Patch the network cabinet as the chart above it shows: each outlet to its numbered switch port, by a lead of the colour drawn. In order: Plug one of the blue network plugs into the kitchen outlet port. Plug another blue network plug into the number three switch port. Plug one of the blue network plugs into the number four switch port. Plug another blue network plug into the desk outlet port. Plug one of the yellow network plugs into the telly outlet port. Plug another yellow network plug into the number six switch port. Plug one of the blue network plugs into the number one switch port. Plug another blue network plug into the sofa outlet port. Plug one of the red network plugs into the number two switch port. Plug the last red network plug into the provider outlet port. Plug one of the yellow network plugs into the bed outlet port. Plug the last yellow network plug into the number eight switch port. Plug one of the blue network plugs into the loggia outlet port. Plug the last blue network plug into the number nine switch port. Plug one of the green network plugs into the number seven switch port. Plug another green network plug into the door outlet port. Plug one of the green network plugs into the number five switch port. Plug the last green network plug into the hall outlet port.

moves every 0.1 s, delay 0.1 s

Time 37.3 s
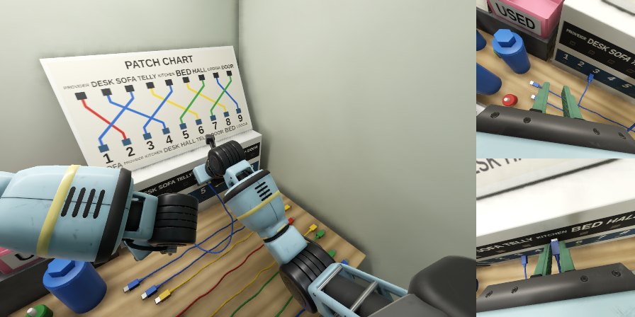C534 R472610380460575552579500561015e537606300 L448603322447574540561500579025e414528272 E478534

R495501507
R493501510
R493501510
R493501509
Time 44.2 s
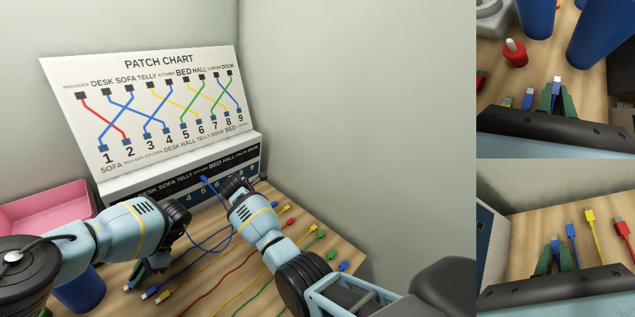C534 R525645388549574545567501426015e535608296 L431643315447575459438499579015e429567277 E478534

R510465480499491499500 L514463486499509500500
R508465478500487499500e519519483 L513463485499514500500
R502468478500484500500e519516485 L510466487499517500500
R495472480500482500500 L506470490500518500500e487473496
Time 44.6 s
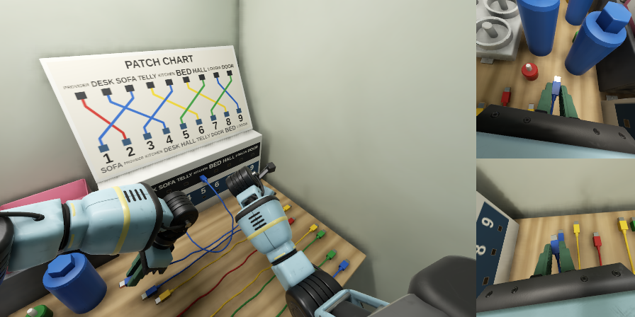C534 R528630381542574552578500437015e540615290 L436628309441574469452499588015e422553277 E478534

R490475481500482499500 L503474492500519499500
R487475483500482499500 L501475494499519499500
R486476484499482500500 L500476495499519500500
R485478484499482500500 L501478496500518500500
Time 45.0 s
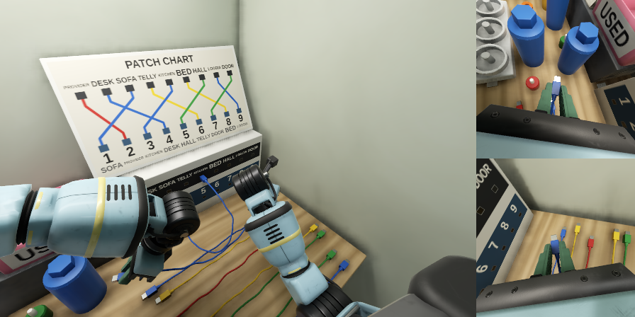C534 R523619372526574562592500461015e545620286 L437616306435575486479500598015e417541275 E478534

R482481485500482500500 L500480498500518500500
R478483486500482500500 L499483501500519500500
R475485488500481500500 L498485503500519500500
R471487489500481500500 L499487505500519500500
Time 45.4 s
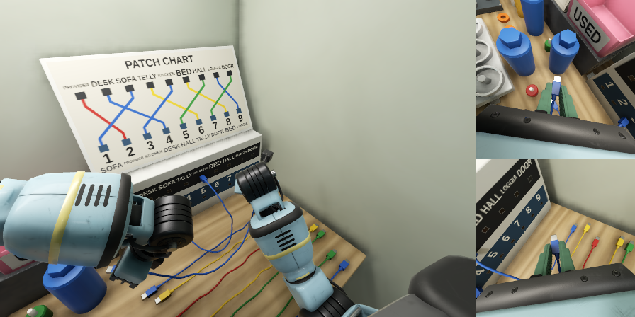C534 R515611366509574566599500487015e546621284 L437608305434575506508499600015e413532272 E478534

R469490490500481500500 L499490507500518500500
R466493491500481500500 L498493510500518500500
R464494492500481500500 L497495512500518500500
R461496493500481500500 L498496513500519500500
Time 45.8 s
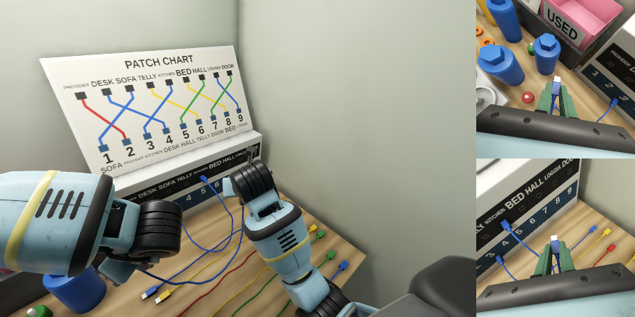C534 R501607362489575566599500516015e544620285 L436604309437574524535499594015e409527269 E478534

R461498494500481500500 L498497513500519500500
R460500494500481500500 L497498514500518500500
R459503494500481500500 L497498515500518500500
R459510497500482501500 L497498515500519500500
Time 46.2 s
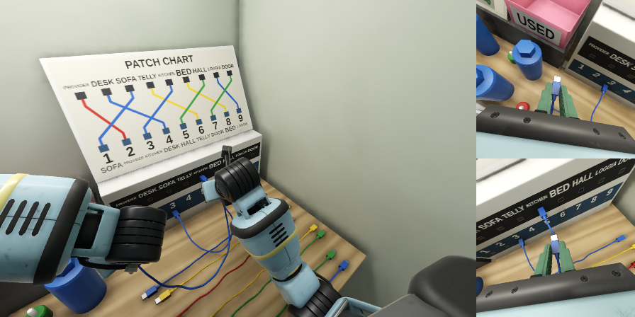C534 R484606359472575560590500543015e540618287 L435603315446574540560500580015e405524265 E478534

R461519500500483501500 L496498515500518499500
R471529505500489500500 L496499512500513499500
R481537509500495500500 L496500508501508500500
R488540511 L496500506501505500500
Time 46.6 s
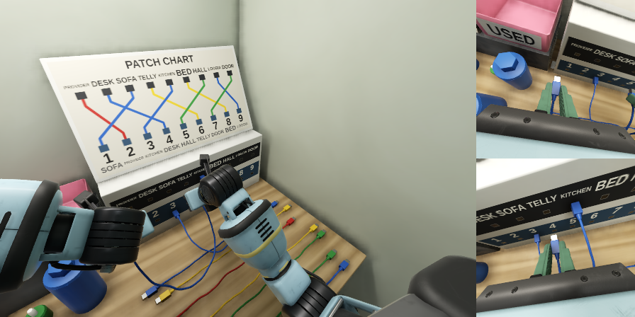C534 R469616360460575553580500561015e538617287 L434602321457574551576500565015e399523261 E478534

R492537511 L497500505500503500500e498496497
R494531510
R494525510 L499500501500501500500
R496516506
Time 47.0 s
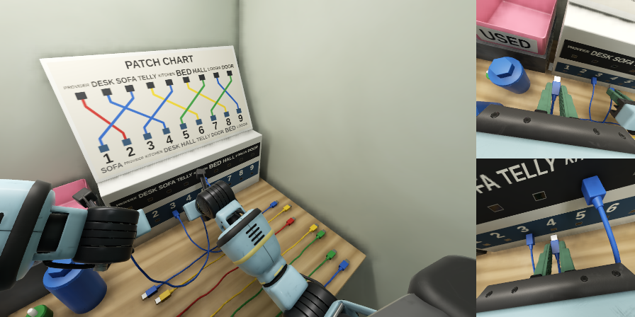C534 R465631364459575553579500561015e538618285 L433602322459574553579500561015e398522260 E478534

R499505502
hold
hold
hold
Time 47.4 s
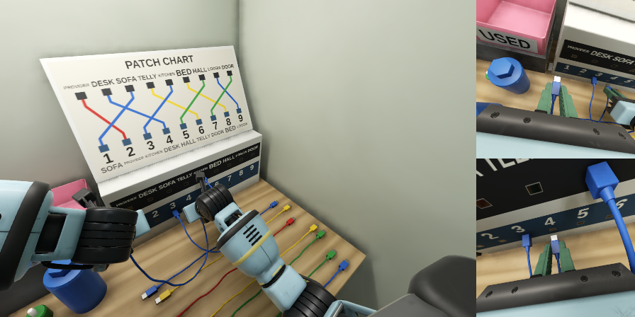C534 R464633365459575553579500561015e538618285 L432602322459574554579499561015e397522260 E478534

hold
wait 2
R500500501
R497500504
R495499506
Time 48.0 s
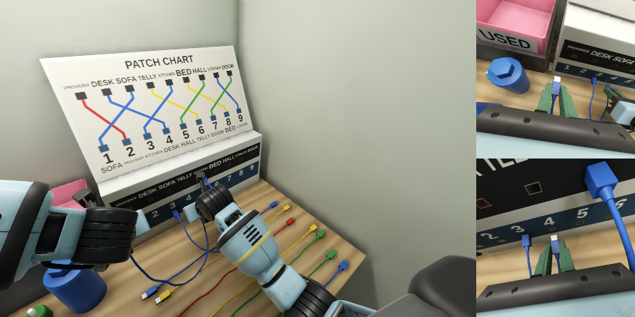C534 R464634366459575553579500561015e538618285 L432602322459574554579499561015e397522260 E478534

R494499507500499499500
R494500507
R494500508500500500500
R494500507
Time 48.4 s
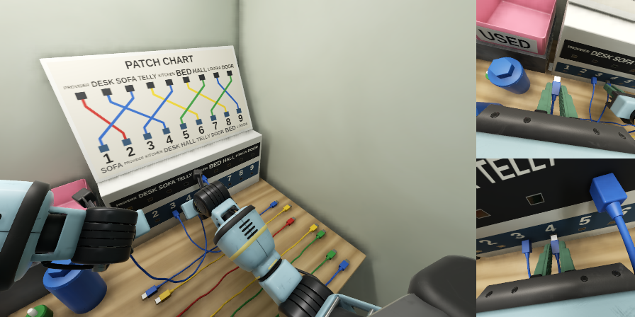C534 R462633369460575552579499562015e536615287 L432602322459574554579499561015e397522260 E478534

R496500506
hold
hold
R495500506
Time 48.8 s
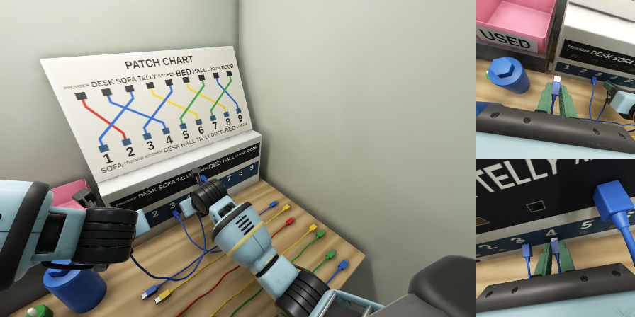C534 R461634370460576552579500561015e534614289 L432602323459574554579499561015e397522260 E478534

R493501509
R493501510
R494501508
R494501509
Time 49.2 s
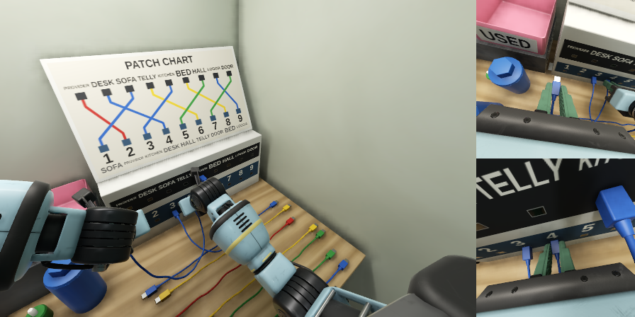C534 R460634371460576552579500561015e533613290 L432602323459574554579499561015e397522260 E478534

R494501508
R498500503
R502500498 L499501502
R502499497
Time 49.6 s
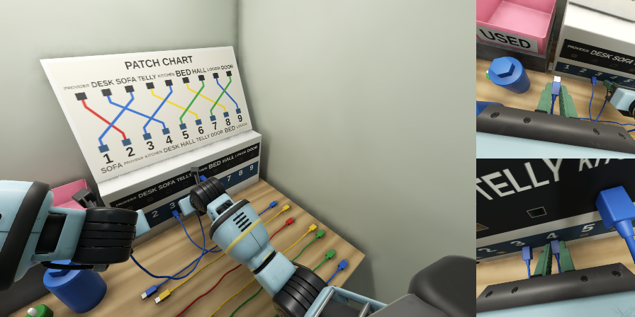C534 R460634371460576552579500561015e533613290 L432602322459574554579499561015e397522260 E478534

R501499498
R499499501
R497500503
hold
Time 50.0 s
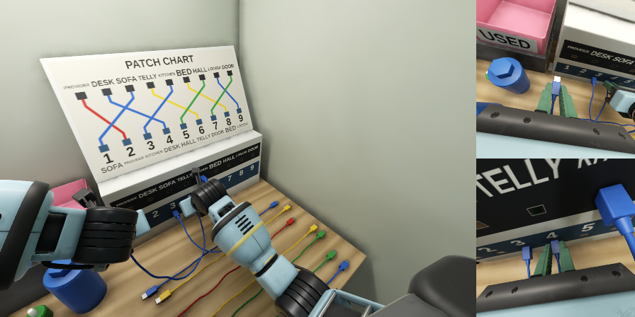C534 R460634371460575552579499561015e534614289 L432602322459574554579499561015e397522260 E478534

hold
L499501501
hold
R498500503501500501510
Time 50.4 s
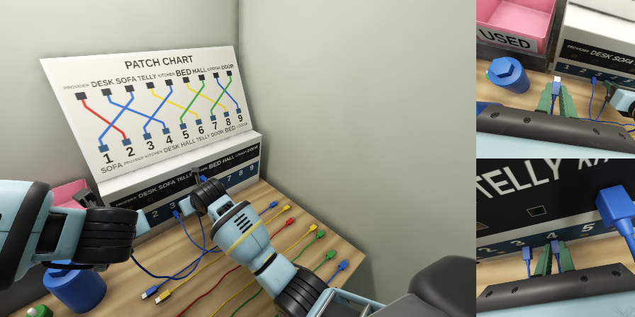C534 R460634371460575552579499561015e533613289 L432602322459574554579499561015e397522260 E478534

hold
hold
hold
R501498498
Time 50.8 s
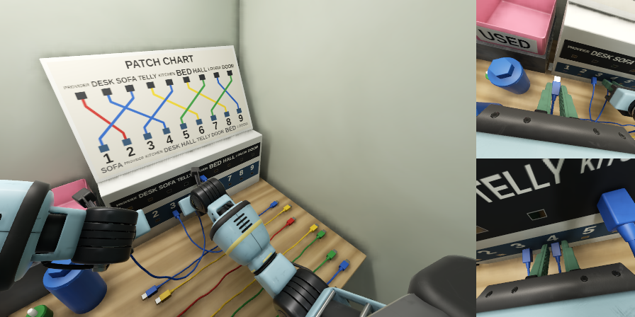C534 R460634372459575553579500561025e534613289 L432602322459574554579499561015e397522260 E478534

R505491494
R508482490501500501500
R511473486
R513466484
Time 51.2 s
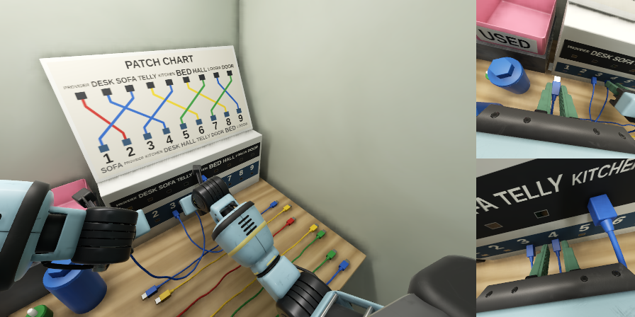C534 R462628368459574553579500561025e535615288 L432602322459574554579499561015e397522260 E478534

R516461483e507501503 L501500501
R521461483500502500500e508500504 L502500503
R531468488500505500500 L507500507
R541477495499507500500 L513500512499500500500
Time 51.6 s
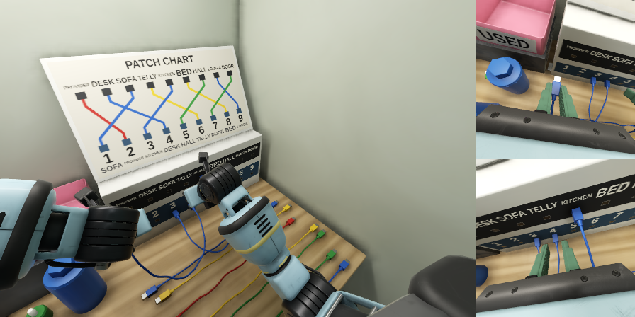C534 R470611361459573555580500560025e538616289 L433602323459574554579499561015e398522260 E478534

R549488502499510500500 L518501517
R552494508500511500500 L521500522
R551499509500511500500 L525500527
R546499508500511500500 L526502531
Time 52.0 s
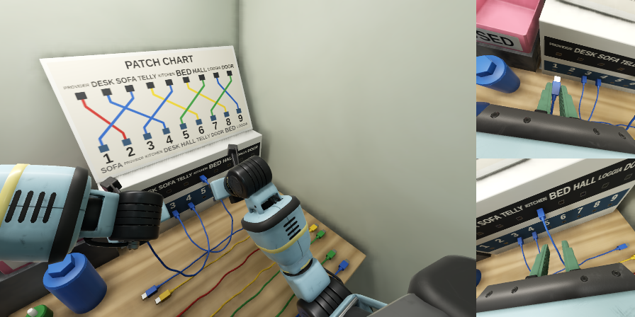C534 R491607363467573560588500548025e546618288 L441602331459575553579500561015e405524265 E478534

R532499505499508500500 L513507533
R517499503500504500500 L496511532
R506500501 L486511526
L485509519
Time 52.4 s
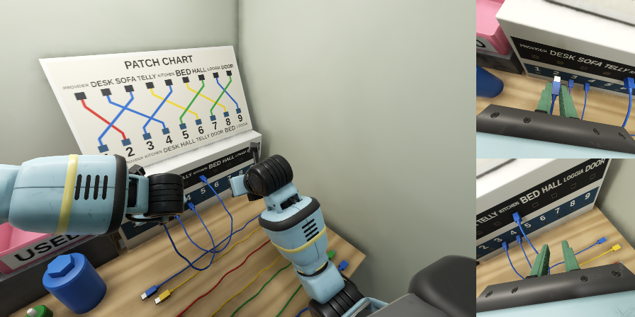C534 R503606364473573562592501539025e552620288 L445606345459575552579500561015e414530272 E478534

R500500500 L491504510
L497501503
hold
hold
hold
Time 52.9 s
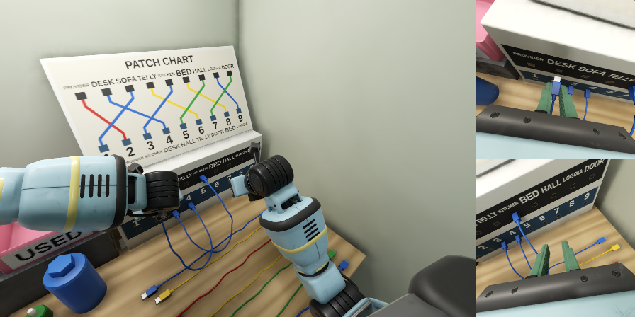C534 R503606365473573562592501539025e552620288 L442607349459575553579500561015e413533272 E478534

L497500504501499500500
L495500507
L495500508
L495500508
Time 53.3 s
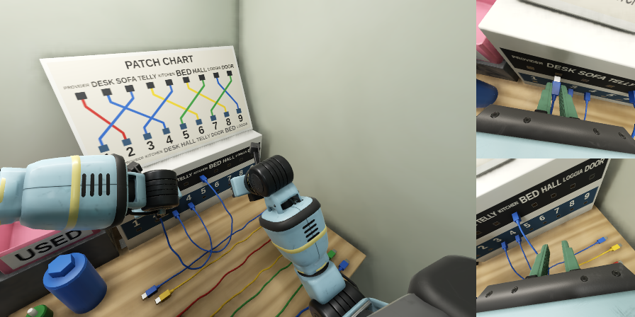C534 R503606365473573562592501539025e553620288 L440607351459574553579499562015e414533272 E478534

L494500508
L493500507
L494500506
hold
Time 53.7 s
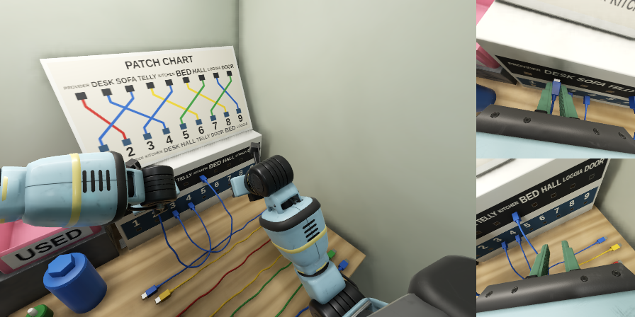C534 R503606365473573562592501539025e552620288 L438607354459575553579499561015e413534273 E478534

hold
L494501506
L492501509
L491501510
L492501509
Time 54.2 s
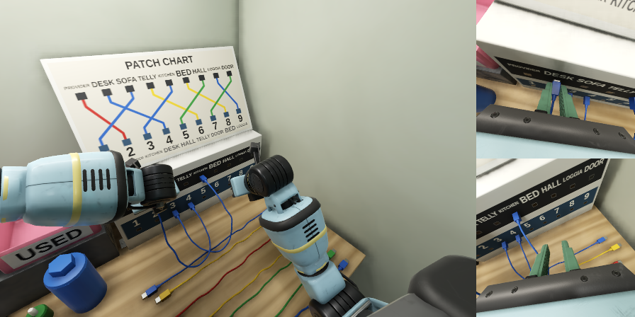C534 R503606365473573563592501539025e552620288 L438607355460575553579499561015e413535273 E478534

hold
L493501507
L497501502
L501500498
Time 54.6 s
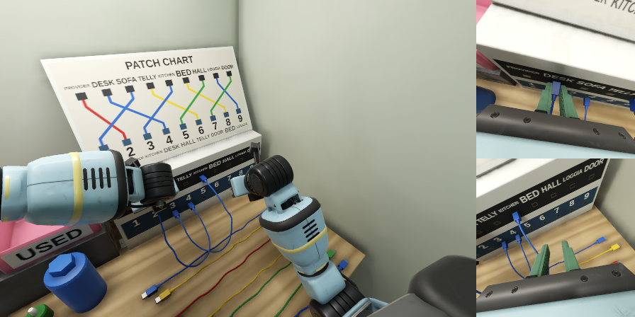C534 R503606365473573563592501539025e552620288 L438607355460575552579500561015e413535274 E478534

L501500497
hold
L499500500
L498500502
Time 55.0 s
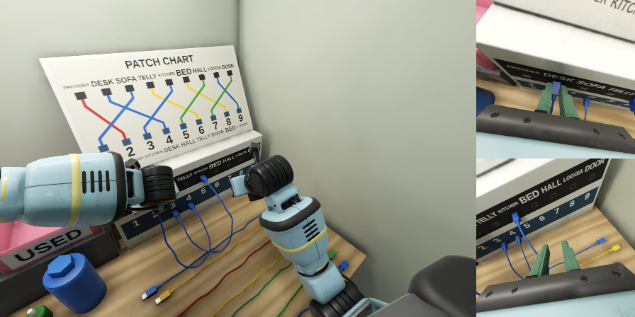C534 R503606364473573562592501539025e553620287 L438607354459574554579499561015e413534272 E478534

L497500502
hold
hold
hold
L497500502500499500510
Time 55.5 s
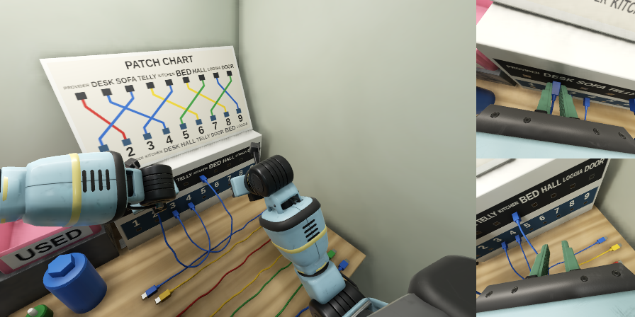C534 R503606365473573562592501539025e552620288 L438607355459574553579499561015e413535273 E478534

hold
L499501501
hold
L504495496
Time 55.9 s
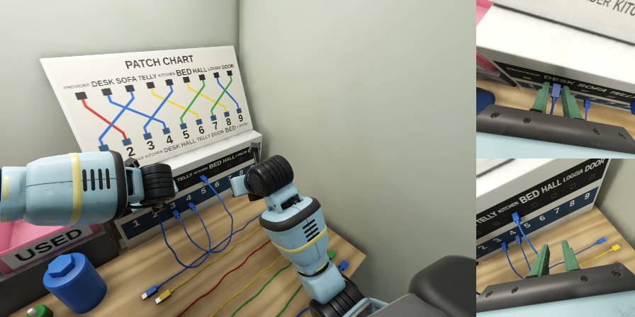C534 R503606364473573562592501539025e553620287 L437608355459574553578499562025e414535273 E478534

L509486488500501501500
R504500501500502500500 L515482479500498501500
R511500502499504499500 L521485470500492500500e509482499
R518501504499507499500 L523492467500487500500
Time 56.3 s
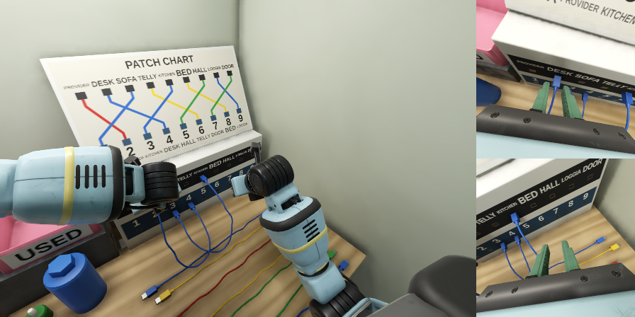C534 R504606365475574563593500537025e553620288 L442602348457574552577500564025e414531272 E478534

R523500506500509500500 L520498468500483501500
R526501507500510500500 L517504470500481500500
R527500507499511500500 L516505472500481500500
R530501508499512499500 L515505472499481500500
